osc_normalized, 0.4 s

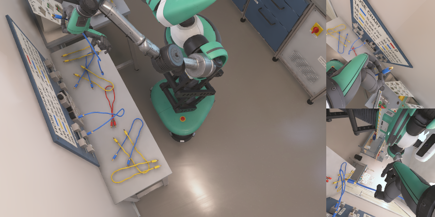R 450 -138 1102, 36 89 -29, -93 37 0, 14, tips 17 27 107, 17 67 108, 6 43 74, -10 40 66, -21 39 60. L 528 -71 1482, 29 -87 -41, -50 -50 71, 0, tips 16 -37 107, 20 -52 109, 6 -45 62, -10 -43 55, -22 -42 51. Base. Camera 498 672 2209, -15 -33 -93, -88 48 -2

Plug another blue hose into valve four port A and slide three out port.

[0.000, 0.000, 0.000, 0.000, 0.000, 0.000, 0.71, 0.000, 0.000, 0.000, 0.000, 0.000, 0.000, 0.000, 0.000, 0.000, 0.000, 0.000, 0.000, 0.000, 0.000, 0.000, 0.000, 0.000, 0.000, 0.000, 0.000, 0.000, 1.00, 0.000, 0.000, 0.000, 0.000, 0.000, 0.000, 0.000, 0.000, 0.000, 0.000, 0.000, 0.000, 0.000, 0.000, 0.000, 0.000, 0.000, 0.000]
